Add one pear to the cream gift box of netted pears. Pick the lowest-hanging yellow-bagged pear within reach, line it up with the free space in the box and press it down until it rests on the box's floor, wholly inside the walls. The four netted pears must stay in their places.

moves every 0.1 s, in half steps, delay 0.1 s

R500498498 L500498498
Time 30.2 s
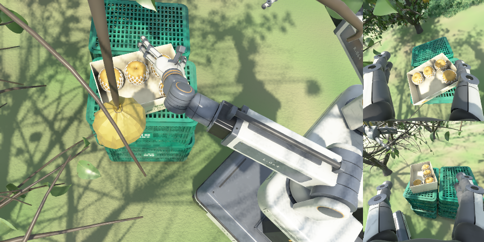C566 R591687471411534470473512596126t500425646i512574647m488574647e652666465 L505683392484543589591541496126t500575645i512426647m488426647e537658327

R500504498 L500504498
R500518498e500520500 L500518498e500520500
R502534499e500536500 L502534499e500536500
R502544499e500546500 L502544499e500546500
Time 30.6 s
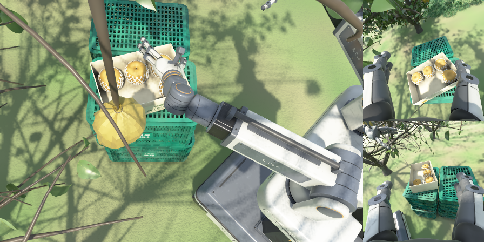C566 R591691471411534470473512596126t500425646i512574647m488574647e652670465 L505687392484543589591541496126t500575645i512426647m488426647e537662327

R502538500e500542500 L500538498e500542500
R500526498e500532500 L500526498e500530502
hold
R500498498
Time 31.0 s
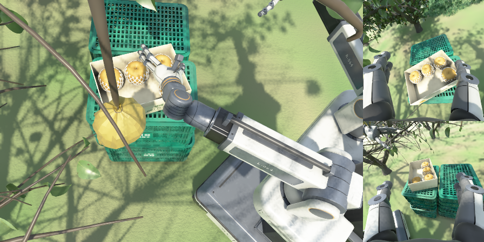C566 R591697471411534470473512596126t500425646i512574647m488574647e652676465 L505693392484543589591541496126t500575645i512426647m488426647e537668327

hold
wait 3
Lt500503499i500497499m500497499
Lt500512493i500488494m500488494
Lt500520486i500479487m500479487
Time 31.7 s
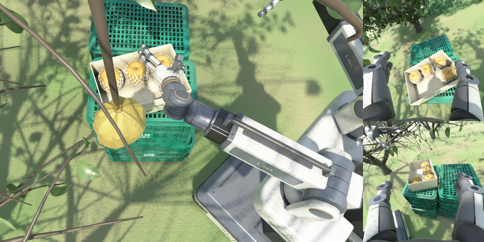C566 R591697471411534470473512596126t500425646i512574647m488574647e652676465 L505693392484543589591541496126t500577645i512424646m488424646e537668327

Lt500523482i500476484m500476484
Lt500517486i500482487m500482487
Lt500508492
hold
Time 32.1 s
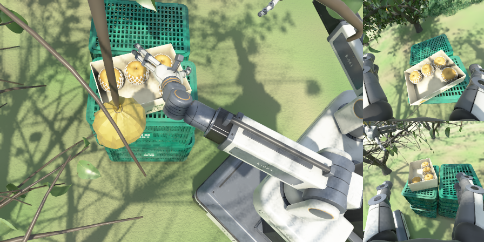C566 R591697471411534470473512596126t500425646i512574647m488574647e652676465 L505693392484543589591541496126t500601627i512400630m488400630e537668327

hold
L502482492495494495500t500498502i500503501m500503501
L503464486490488489500t500495505i500506504m500506504
L509436480486478482500i500506504m500506504
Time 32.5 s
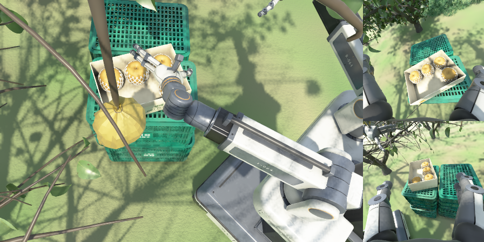C566 R591697471411534470473512596126t500425646i512574647m488574647e652676465 L505691392483545588592539498126t500600627i512401631m488401631e538664327

L512416474483470477500t500495504i500506503m500506503
L520394468483458477500t500499500i500501500m500501500
L525386465484450480500t500494504i500505503m500505503
L531386464490444481500t500498502i500502501m500502501
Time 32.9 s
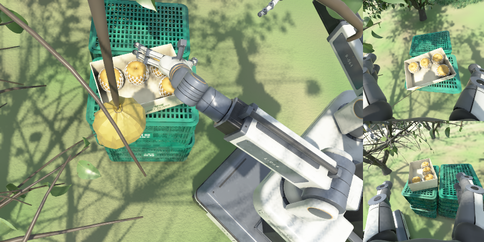C566 R591697471411534470473512596126t500425646i512574647m488574647e652676465 L507674386472558576595526516126t500595631i512406634m488406634e548644328

L531392464496440485500t500497502i500505503m500505503
L530402462499438487500t500489506i500512506m500512506
L527414457500440490500t500499501i500502501m500502501
L520426451504440493500t500496503i500503502m500503502
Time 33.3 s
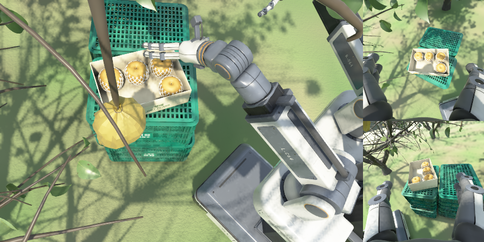C566 R591697471411534470473512596126t500425646i512574647m488574647e652676465 L513654378450565558584518552126t500588636i512414638m488414638e562626331

L515436448505440495500t500506497i500493496m500493496
L508444442505438497500
L501450436505438497500
L494458431505438497500
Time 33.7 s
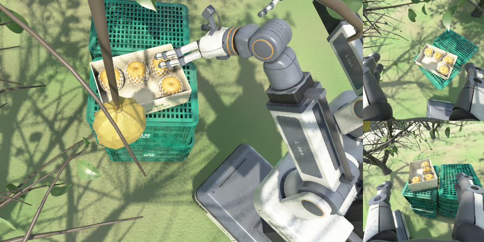C566 R591697471411534470473512596126t500425646i512574647m488574647e652676465 L515642367433565535556513582126t500592634i512409635m488409635e571617333

L490464423504438499500
L482474415504440499500
L472484405504442499500
L461500400507452498500
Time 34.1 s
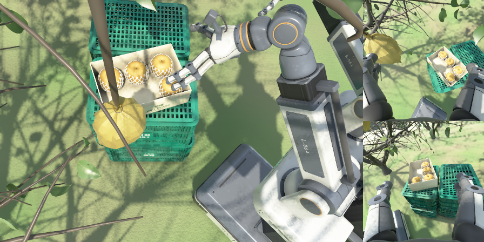C566 R592697471411534470473512596126t500425646i512574647m488574647e652676465 L512635351425565507518510598126t500593633i512408635m488408635e570612333

L456512401507464496500
L455522413507480496500
L460526428507494496500
L470522447507502498500
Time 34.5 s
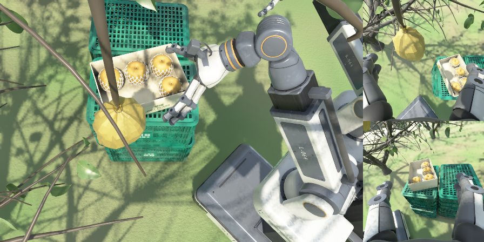C566 R591697471411534470473512596126t500425646i512574647m488574647e652676465 L503638333426567494496504600126t500593633i512408635m488408635e563614324

L476516461506504499500
L489508479504504501500
L496502491
hold
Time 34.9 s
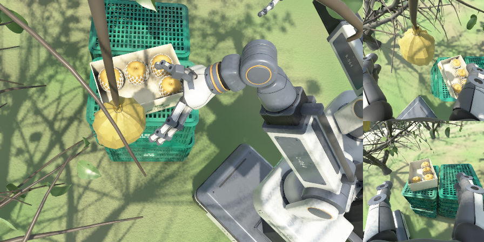C566 R591697471411534470473512596126t500425646i512574647m488574647e652676465 L499642326427568499499500600126t500593633i512408635m488408635e561617318

hold
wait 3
L500496498
hold
hold
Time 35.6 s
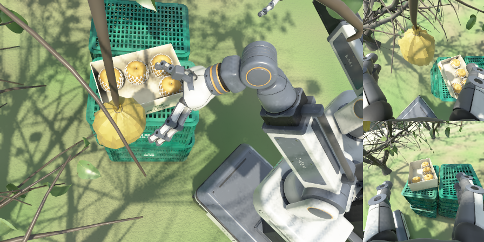C566 R591697471411534470473512596126t500425646i512574647m488574647e652676465 L499641326427568499499501600126t500593633i512408635m488408635e561616318

hold
L498506493t500495504i500505504m500505504
L490514489
L480526483502498500500t500495504
L472534481t500495504i500505504m500505504
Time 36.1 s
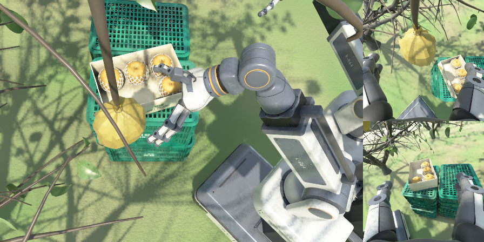C566 R591697471411534470473512596126t500425646i512574647m488574647e652676465 L498643325427568499499500600126t500589637i512412638m488412638e559619317

L464542481t500495503i500505503m500505503
L459546482t500494504i500505504m500505504
L458546486t500494503i500505503m500505503
L459542490500498500500t500496503i500505503m500505503
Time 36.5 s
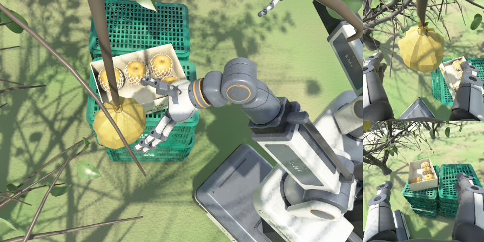C566 R591697471411534470473512596126t500425646i512574647m488574647e652676465 L490652322427568499498500600126t500583641i512417642m488417642e553626314

L464534495t500497502i500506503m500506503
L469528499500500500500t500497502i500505503m500505503
L478520499t500496502i500504503m500504503
L484514498t500496502i500504502m500504502
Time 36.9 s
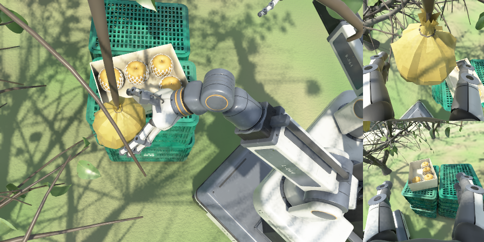C566 R591697471411534470473512596126t500425646i512574647m488574647e652676465 L483659321427568498497500600126t500579644i512423645m488423645e548631314

L490506498i500506501m500506501
Lt500496501i500507501m500507501
Lt500496500i500505500m500505500
Lt500496500i500504500m500504500
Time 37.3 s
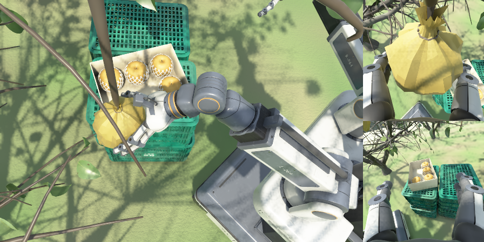C566 R591697471411534470473512596126t500425646i512574647m488574647e652676465 L481661321427568498498500600126t500574646i512430647m488430647e547631314

Lt500495500i500504500m500504500
Lt500495500i500504500m500504500
Lt500496500i500504500m500504500
Lt500496500i500504500m500504500
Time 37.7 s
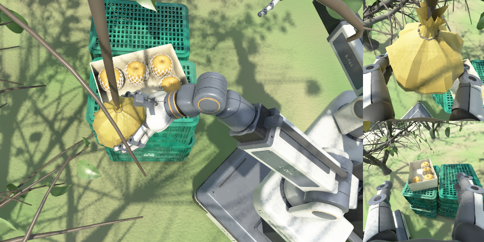C566 R591697471411534470473512596126t500425646i512574647m488574647e652676465 L481661321427568498498500600115t500568646i512435647m488436647e547631314

Lt500497500i500499500m500504500
Lt500502500m500504500
Lm500504500
Lt500501500m500499500
